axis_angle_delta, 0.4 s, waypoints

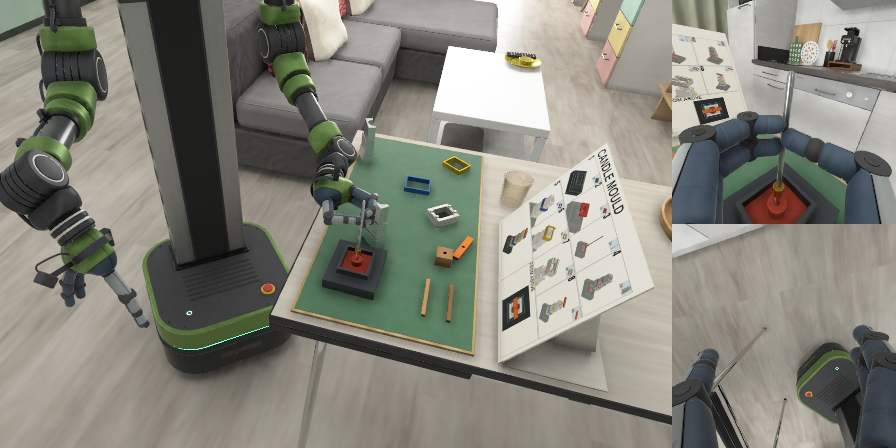R 600 -289 860, 13 -1 -99, -75 -66 -9, 126, tips 0 -75 146, 12 74 147, -12 74 147. L 617 188 908, 100 8 0, 8 -100 0, 0, tips 0 6 127, 12 -8 130, -12 -8 130. Base. Camera 1228 -200 1518, -67 36 -65, 43 90 6

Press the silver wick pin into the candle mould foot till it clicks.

right position: 0.0 0.1 0.0
left position: -0.1 -0.1 -0.8; thumb: 0.0 -1.0 -0.7; index: 0.0 0.9 -0.6; middle: 0.0 1.0 -0.6
base: 0.0 0.0 0.0
